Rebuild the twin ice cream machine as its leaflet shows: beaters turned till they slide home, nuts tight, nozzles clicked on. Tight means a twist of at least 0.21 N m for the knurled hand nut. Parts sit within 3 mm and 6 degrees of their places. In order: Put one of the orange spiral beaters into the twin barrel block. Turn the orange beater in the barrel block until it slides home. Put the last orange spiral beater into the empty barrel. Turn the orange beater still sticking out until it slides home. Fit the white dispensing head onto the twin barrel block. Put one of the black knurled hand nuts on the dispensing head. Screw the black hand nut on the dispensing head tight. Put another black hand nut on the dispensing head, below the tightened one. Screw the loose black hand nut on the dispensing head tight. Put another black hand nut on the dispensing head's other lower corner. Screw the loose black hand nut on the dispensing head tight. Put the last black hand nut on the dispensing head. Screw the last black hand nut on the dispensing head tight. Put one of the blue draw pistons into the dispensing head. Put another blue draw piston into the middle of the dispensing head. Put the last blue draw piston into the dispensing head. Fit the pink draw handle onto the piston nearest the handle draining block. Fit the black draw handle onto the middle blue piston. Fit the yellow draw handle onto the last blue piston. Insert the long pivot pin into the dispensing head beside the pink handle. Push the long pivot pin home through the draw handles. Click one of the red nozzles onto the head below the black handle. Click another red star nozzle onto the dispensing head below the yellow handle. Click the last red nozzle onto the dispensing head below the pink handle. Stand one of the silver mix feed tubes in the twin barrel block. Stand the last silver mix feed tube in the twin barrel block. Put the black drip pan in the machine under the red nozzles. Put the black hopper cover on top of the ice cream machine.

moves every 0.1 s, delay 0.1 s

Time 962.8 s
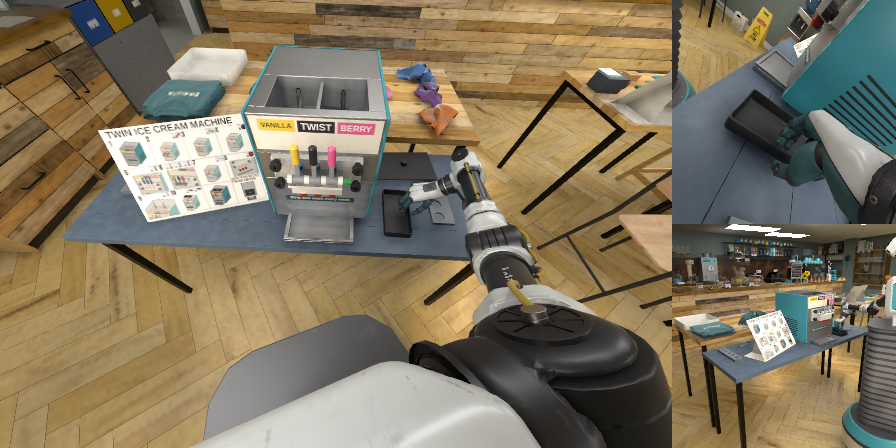C556 R568659375483599501402483507022t515528624i524564625m506566625r490540566l478539559e580597302 E480552

Ri500495500m500496500
Rt500503500i500495500m500496500
Rt500503500i500495500m500496500
Rt500504500i500495500m500496500
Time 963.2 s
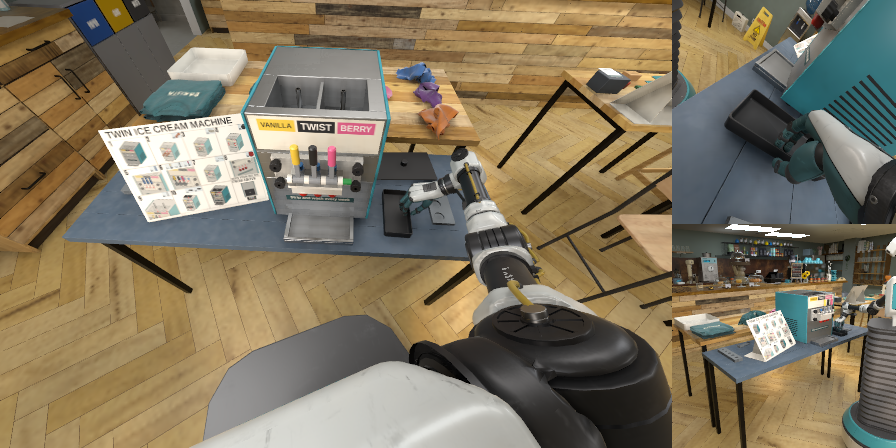C556 R568659375483599501402483507013t515532624i524558626m506561625r490540566l478539559e580597302 E480552

Rt500504500i500494500m500496500
Rt500504500i500494500m500496500
Rt500504500m500495500
Rt500504500i499499499m500495500
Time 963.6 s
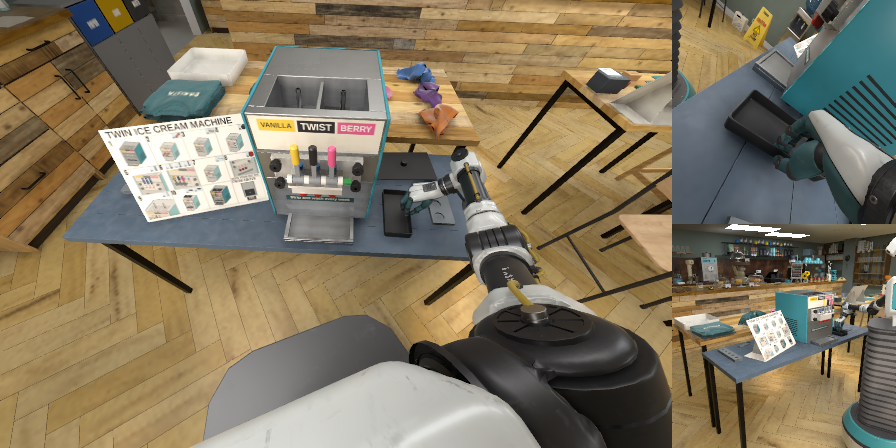C556 R568659375483599501402483507003t515536624i525552626m506555625r490540566l478539559e580597302 E480552

Rt500499500m500495500
Rt500505498i499495498m500499499
Rt501517494i498489497m499494496r500500498l501501498
Rt503528487i496485494m499490493r500500497
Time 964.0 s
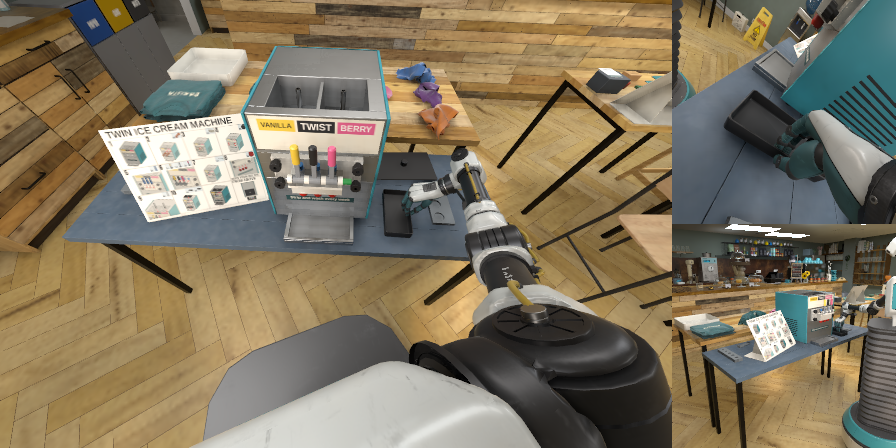C556 R568659375483599501402483507000t515538624i524551625m506552624r490540565l479539559e580597302 E480552

Rt503529486i495484493m499489493r500500497l501501497
Ri495483492m499488493r500500497
Rr500500497l500500498
Rr500500497l500500498
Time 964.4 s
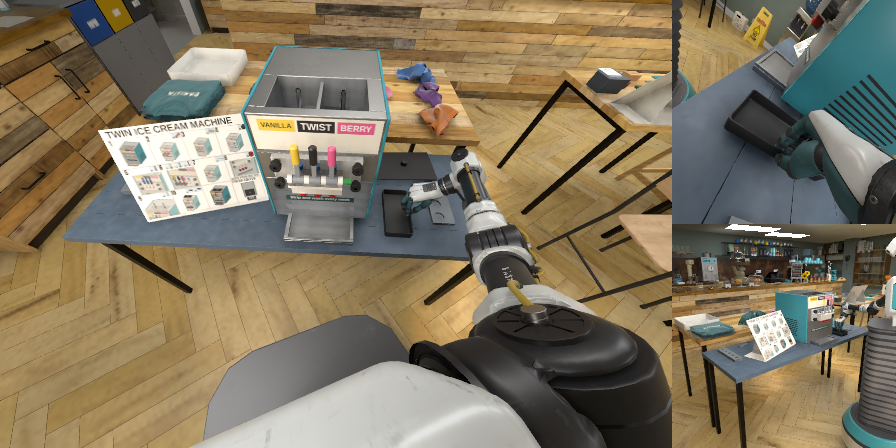C556 R568659375483599501402483507000t514539623i523551626m501551624r490540562l479540556e580597302 E480552

Rr500500497l500500498
R499497498
R499492498501500500500r500501497l500501498
R500486499
R500479500501503500500
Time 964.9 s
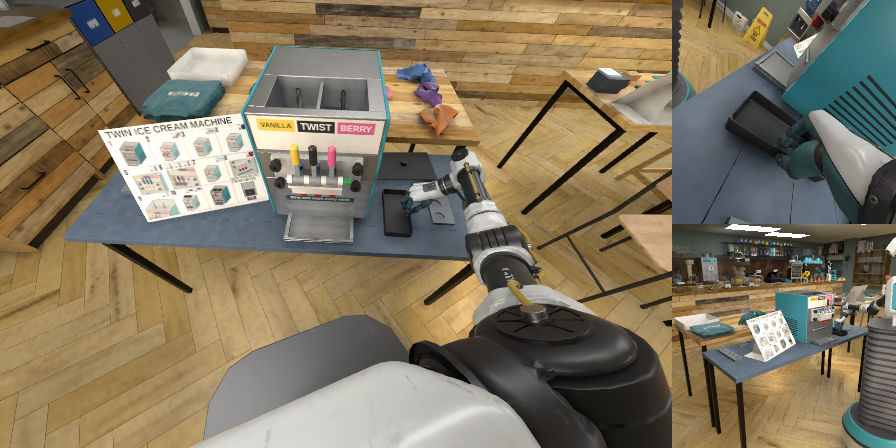C556 R568658375483599501402483507000t514539623i523551626m502551624r490541558l478541553e581597301 E480552

R501475501501506500500r500501499l500501498
R502478502501510501500
R503485504501514502500
R503491505501516503500t504528487r499501499
